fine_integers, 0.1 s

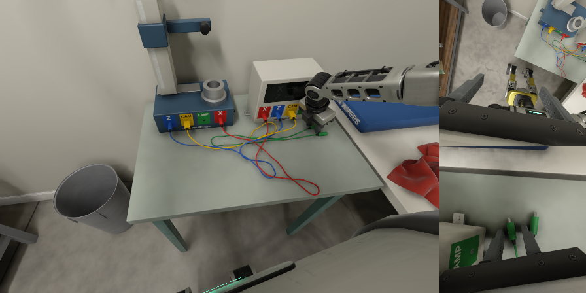R 471 -509 15, 6 -37 -93, -99 -15 0, 34. L 356 190 607, 0 0 -100, 0 -100 0, 110. Base. Head -18 52. Camera 111 -23 519, 59 -19 -79, -31 -95 0
47128,-50926,1488,21725,-18618,4216,3358,35627,18963,60684,31400,29,22,11000,0,0,0,-3135,9067

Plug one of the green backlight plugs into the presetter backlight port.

47129,-50925,1388,21715,-18611,4214,0,35676,18914,60674,31404,29,12,11000,21,-3,1,-3106,9045
